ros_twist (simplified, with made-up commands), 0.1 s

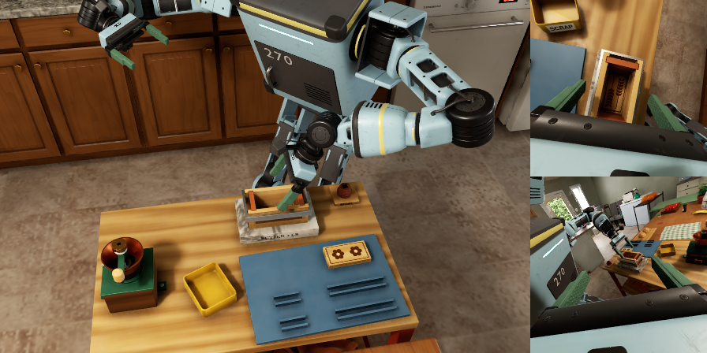R 403 -264 350, 4 98 -20, 99 -7 -13, 110. L 435 174 130, 34 -37 -87, -73 -69 0, 110. Base. Camera 1190 671 1081, -57 -41 -71, -58 81 0

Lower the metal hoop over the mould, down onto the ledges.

right_twist: {linear: {x: 0.000, y: 0.000, z: 0.000}, angular: {x: 0.00, y: 0.00, z: 0.00}}
right_gripper: {position: 0.110}
left_twist: {linear: {x: -0.089, y: 0.100, z: 0.154}, angular: {x: 0.00, y: 0.00, z: 0.00}}
left_gripper: {position: 0.110}
cmd_vel: {linear: {x: 0.000, y: 0.000}, angular: {z: 0.00}}
